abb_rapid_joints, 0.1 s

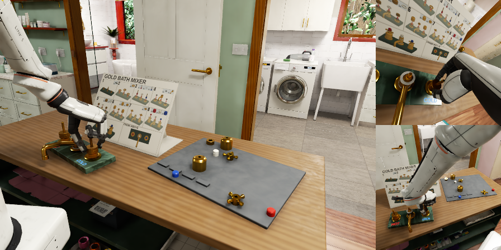R joints -16 19 125 -74 47 109, 569 24 74, 1 0 -100, 58 -81 1, 17, tips 16 39 176, 24 92 179, 9 63 99, -14 59 89, -31 58 80. Torso joints 547. Base. Camera -191 -369 464, 93 6 -36, 8 -100 2
MoveAbsJ [-16.1,18.6,124.6,-73.8,46.9,108.6], vmax, fine, tool0;
g_MoveTo 17.1;
Set_thumb [16.4,38.8,176.5];
Set_index [23.9,91.5,178.6];
Set_middle [9.2,63.0,99.1];
Set_ring [-14.2,59.1,88.5];
Set_little [-31.0,58.0,79.6];
Set_torso [547.0];
Set_base [0.0,0.0,0.0];

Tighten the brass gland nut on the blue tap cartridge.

MoveAbsJ [-16.1,18.8,124.5,-73.3,47.1,108.4], vmax, fine, tool0;
g_MoveTo 2.4;
Set_thumb [22.4,45.9,174.5];
Set_index [22.9,85.6,176.6];
Set_middle [9.2,62.9,99.2];
Set_ring [-14.2,59.1,88.7];
Set_little [-30.6,58.1,79.6];
Set_base [0.1,0.0,0.0];
